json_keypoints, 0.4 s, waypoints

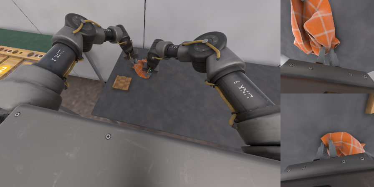R 629 59 820, 19 15 -97, -2 99 15, 12. L 723 188 837, 23 -23 -95, -18 95 -27, 14. Base. Head 12 60. Camera 115 14 1402, 49 10 -87, 21 -98 0
{"right": {"points": [606.2, 41.0, 936.5, 629.7, 43.2, 817.7, 629.2, 74.9, 822.5]}, "left": {"points": [695.8, 215.6, 950.7, 720.1, 204.1, 832.6, 726.2, 171.9, 841.8]}, "base": [0.0, 0.0, 0.000], "head": [0.210, 1.048]}

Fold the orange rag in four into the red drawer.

{"right": {"points": [606.7, 41.5, 936.8, 630.3, 45.7, 818.4, 629.8, 73.5, 822.6]}, "left": {"points": [695.3, 215.1, 951.1, 720.2, 200.9, 833.8, 725.3, 174.4, 841.4]}, "base": [0.2, 0.0, 0.001]}
